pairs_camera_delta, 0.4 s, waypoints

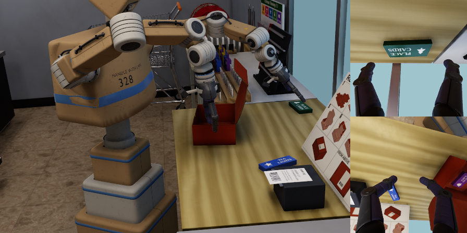R 119 23 1444, 16 91 39, -19 -36 92, 50, tips 0 -34 146, 0 32 146. L 517 -94 1924, 62 71 33, -13 -33 94, 126, tips 0 85 140, 0 -83 141. Base. Camera 669, -7 -94 -34

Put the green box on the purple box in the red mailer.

R: position x=+0 y=+0 z=+0 grip=+1 thumb thumb_x=+0 thumb_y=+0 thumb_z=+0 index index_x=+0 index_y=+0 index_z=+0 | L: position x=+9 y=+19 z=+5 grip=-6 thumb thumb_x=+0 thumb_y=-12 thumb_z=+5 index index_x=+0 index_y=+15 index_z=+6 | base forward=+0 left=+0 turn_left=+0.0
